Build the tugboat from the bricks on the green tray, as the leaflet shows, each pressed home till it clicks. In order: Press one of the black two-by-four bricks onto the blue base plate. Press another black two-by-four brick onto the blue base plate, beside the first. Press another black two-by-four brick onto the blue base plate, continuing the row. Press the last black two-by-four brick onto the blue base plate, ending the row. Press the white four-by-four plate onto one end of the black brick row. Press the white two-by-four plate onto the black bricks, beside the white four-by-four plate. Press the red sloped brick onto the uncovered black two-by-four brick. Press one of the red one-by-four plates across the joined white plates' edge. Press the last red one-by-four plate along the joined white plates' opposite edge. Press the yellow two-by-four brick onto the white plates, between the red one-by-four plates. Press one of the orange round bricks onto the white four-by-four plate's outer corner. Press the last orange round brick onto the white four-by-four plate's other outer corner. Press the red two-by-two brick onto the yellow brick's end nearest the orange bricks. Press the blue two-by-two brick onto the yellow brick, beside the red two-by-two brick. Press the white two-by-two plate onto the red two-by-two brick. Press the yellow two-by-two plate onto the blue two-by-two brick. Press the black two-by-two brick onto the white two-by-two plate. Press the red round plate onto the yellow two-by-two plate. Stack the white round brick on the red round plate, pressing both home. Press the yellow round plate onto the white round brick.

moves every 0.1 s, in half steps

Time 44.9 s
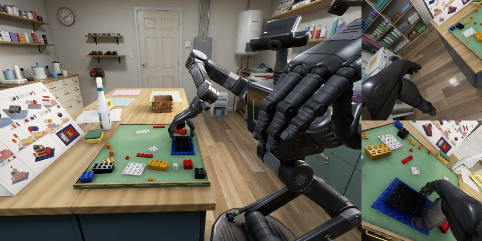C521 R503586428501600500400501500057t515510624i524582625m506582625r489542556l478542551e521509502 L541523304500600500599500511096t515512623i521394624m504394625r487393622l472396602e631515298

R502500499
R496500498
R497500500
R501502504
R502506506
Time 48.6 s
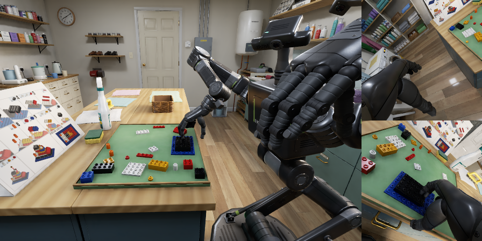C521 R514584428498600500400498500069t515504624i523588626m506588625r490540566l479539560e522505500 L542522305500600500599500511096t515512623i521394624m504394625r487393622l472396602e631514298

Ri502506500
R498526504
R498514504i502506500m501507502
R497504503i502506500
R497494503
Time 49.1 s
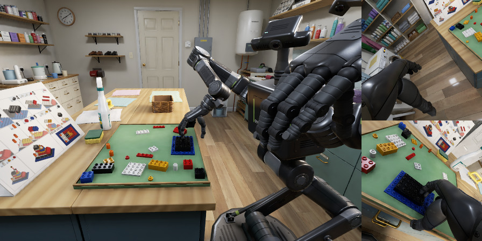C521 R514583429501600500400501500070t515504624i524589626m507589626r490540566l479539560e522505500 L541523304500600500599500511096t515512623i521394624m504394625r487393622l472396602e631515298

R497490503i502506499
R498492501i501505499
Ri500502500
Ri498496500m500499499
Ri498495500m499496498
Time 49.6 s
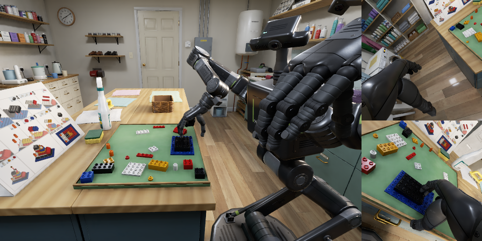C521 R514582428504600500400504499075t515504624i525594625m507594627r490540566l479539560e523504502 L541522304500600500599500511096t515512623i521394624m504394625r487393622l472396602e631515298

Ri499496500m499495498
Ri500498500
R498500501m500499500
R498502501
hold
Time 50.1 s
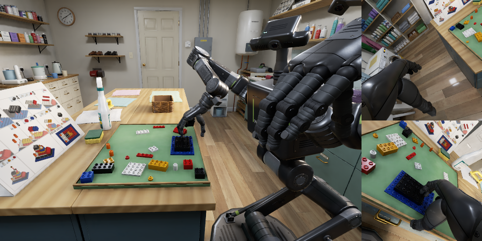C521 R514582428504600500400504499070t515504624i524589625m506590625r490540566l479539560e523505502 L541522304500600500599500511096t515512623i521394624m504394625r487393622l472396602e631515298

hold
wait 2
L498502501
L496512498503498500500
L492526494508496501500e493530485
L485540489513496500500e485548476
